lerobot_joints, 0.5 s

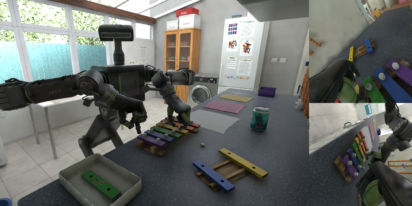R joints 84 85 -73 118 110 -54 -70, 442 -291 102, 57 -3 -82, 3 100 -1, 0, tips 21 44 81, 17 48 125, 6 44 74, -10 40 66, -22 38 60. L joints 91 2 -86 90 51 -85 79, 502 -124 65, 8 -2 -100, -98 18 -8, 14, tips 17 -26 106, 17 -68 108, 6 -43 74, -10 -40 66, -21 -39 59. Torso joints 364. Base. Camera 813 -671 352, -60 75 -28, 79 62 0
{"right_j1.pos": 83.7, "right_j2.pos": 84.5, "right_j3.pos": -72.9, "right_j4.pos": 118.3, "right_j5.pos": 110.1, "right_j6.pos": -53.7, "right_j7.pos": -70.3, "right_grip.pos": 0, "right_thumb_x.pos": 20.7, "right_thumb_y.pos": 44.4, "right_thumb_z.pos": 80.6, "right_index_x.pos": 17.3, "right_index_y.pos": 48.1, "right_index_z.pos": 124.6, "right_middle_x.pos": 6.0, "right_middle_y.pos": 43.7, "right_middle_z.pos": 74.0, "right_ring_x.pos": -9.7, "right_ring_y.pos": 40.3, "right_ring_z.pos": 66.1, "right_little_x.pos": -22.0, "right_little_y.pos": 38.4, "right_little_z.pos": 60.0, "left_j1.pos": 91.1, "left_j2.pos": 1.6, "left_j3.pos": -85.7, "left_j4.pos": 89.9, "left_j5.pos": 50.5, "left_j6.pos": -85.0, "left_j7.pos": 78.7, "left_grip.pos": 15, "left_thumb_x.pos": 17.1, "left_thumb_y.pos": -26.3, "left_thumb_z.pos": 106.3, "left_index_x.pos": 17.5, "left_index_y.pos": -67.6, "left_index_z.pos": 108.0, "left_middle_x.pos": 5.9, "left_middle_y.pos": -43.4, "left_middle_z.pos": 73.9, "left_ring_x.pos": -9.5, "left_ring_y.pos": -39.9, "left_ring_z.pos": 65.9, "left_little_x.pos": -21.0, "left_little_y.pos": -38.9, "left_little_z.pos": 59.4, "t1.pos": 363.7, "forward.pos": 0.0, "left.pos": 0.0, "turn_left.pos": 0.0}

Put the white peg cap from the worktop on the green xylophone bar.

{"right_j1.pos": 83.4, "right_j2.pos": 84.7, "right_j3.pos": -73.1, "right_j4.pos": 118.5, "right_j5.pos": 110.0, "right_j6.pos": -53.2, "right_j7.pos": -70.6, "right_grip.pos": 0, "right_thumb_x.pos": 20.7, "right_thumb_y.pos": 44.5, "right_thumb_z.pos": 80.6, "right_index_x.pos": 17.2, "right_index_y.pos": 48.1, "right_index_z.pos": 124.9, "right_middle_x.pos": 6.1, "right_middle_y.pos": 43.1, "right_middle_z.pos": 73.9, "right_ring_x.pos": -9.9, "right_ring_y.pos": 39.6, "right_ring_z.pos": 66.3, "right_little_x.pos": -22.6, "right_little_y.pos": 38.0, "right_little_z.pos": 60.2, "left_j1.pos": 89.1, "left_j2.pos": 3.6, "left_j3.pos": -85.7, "left_j4.pos": 74.8, "left_j5.pos": 51.2, "left_j6.pos": -73.8, "left_j7.pos": 65.4, "left_grip.pos": 15, "left_thumb_x.pos": 17.1, "left_thumb_y.pos": -26.2, "left_thumb_z.pos": 106.3, "left_index_x.pos": 17.5, "left_index_y.pos": -67.4, "left_index_z.pos": 107.9, "left_middle_x.pos": 5.7, "left_middle_y.pos": -43.6, "left_middle_z.pos": 73.7, "left_ring_x.pos": -9.6, "left_ring_y.pos": -39.9, "left_ring_z.pos": 66.0, "left_little_x.pos": -20.7, "left_little_y.pos": -38.8, "left_little_z.pos": 59.4, "t1.pos": 366.8, "forward.pos": -0.1, "left.pos": -0.1, "turn_left.pos": 0.0}
